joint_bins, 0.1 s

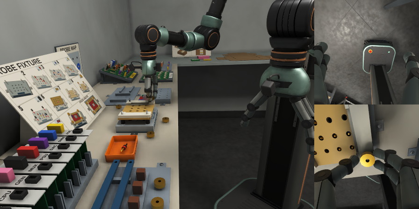R joints 10 11 92 11 -101 139, 470 -305 82, 0 0 -100, -75 -66 0, 24, tips 0 -22 145, 12 19 146, -12 20 146. L joints 13 -9 93 -10 -106 89, 484 182 114, 0 0 -100, 0 -100 0, 126, tips 0 75 145, 12 -74 147, -12 -74 147. Torso joints 880. Base. Camera 941 364 348, -56 -75 -35, -79 61 -5

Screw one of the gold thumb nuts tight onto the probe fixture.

128 128 128 128 128 85 54 128 128 128 128 128 128 128 129 128 128 128 128 128 128 128 255 128 128 128 128 128 128 128 128 128 128 128 128 128
